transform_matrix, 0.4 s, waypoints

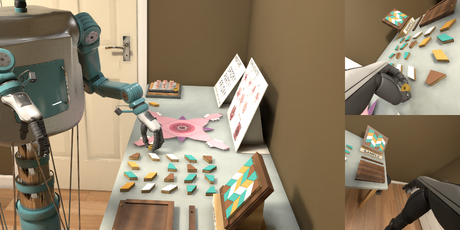R 419 -182 257, 0 0 -100, 100 0 0, 96, tips 15 -12 123, 21 106 124, 4 106 125. L 312 344 28, 0 0 -100, -98 -21 0, 18, tips 15 -30 124, 24 -62 126, 7 -64 125. Base. Camera 1334 -600 733, -64 67 -38, 71 70 3
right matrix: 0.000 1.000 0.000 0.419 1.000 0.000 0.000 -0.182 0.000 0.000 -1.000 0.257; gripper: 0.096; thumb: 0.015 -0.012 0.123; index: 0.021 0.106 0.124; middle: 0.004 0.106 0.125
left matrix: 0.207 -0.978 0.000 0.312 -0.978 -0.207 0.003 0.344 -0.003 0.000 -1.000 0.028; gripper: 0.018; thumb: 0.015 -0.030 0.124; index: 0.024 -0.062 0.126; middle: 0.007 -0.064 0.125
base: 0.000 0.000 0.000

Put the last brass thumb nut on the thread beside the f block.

right matrix: 0.000 1.000 -0.001 0.419 1.000 0.000 0.000 -0.182 0.000 -0.001 -1.000 0.257
left matrix: 0.071 -0.997 0.001 0.317 -0.997 -0.071 0.003 0.352 -0.003 -0.001 -1.000 0.072; gripper: 0.004; thumb: 0.016 -0.039 0.122; index: 0.023 -0.057 0.124; middle: 0.007 -0.061 0.124
base: 0.000 0.001 0.001
